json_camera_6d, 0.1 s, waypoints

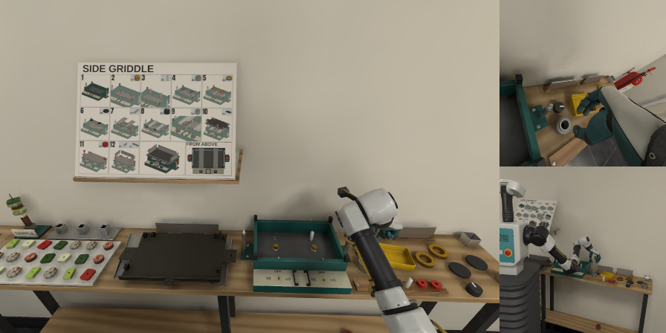R 388 229 703, 0 87 49, 80 -29 52, 27, tips 15 26 124, 24 68 125, 6 68 125, -10 40 66, -21 39 60. Base. Head -13 28. Camera 680, 0 -87 -49
{"arm": {"position": [0.388, 0.229, 0.703], "rotation": [-0.596, -0.391, 0.701, 0.803, -0.291, 0.520], "gripper": 0.027, "thumb": [0.015, 0.026, 0.124], "index": [0.024, 0.068, 0.125], "middle": [0.006, 0.068, 0.125], "ring": [-0.010, 0.040, 0.066], "little": [-0.021, 0.039, 0.060]}, "base": [0.000, 0.000, 0.000], "head": [-0.228, 0.491]}

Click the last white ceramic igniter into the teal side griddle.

{"arm": {"position": [0.433, 0.256, 0.682], "rotation": [-0.631, -0.378, 0.678, 0.776, -0.307, 0.551], "gripper": 0.027, "thumb": [0.015, 0.026, 0.124], "index": [0.024, 0.068, 0.125], "middle": [0.006, 0.068, 0.125], "ring": [-0.010, 0.040, 0.066], "little": [-0.021, 0.039, 0.060]}, "base": [-0.001, 0.001, 0.000], "head": [-0.228, 0.491]}
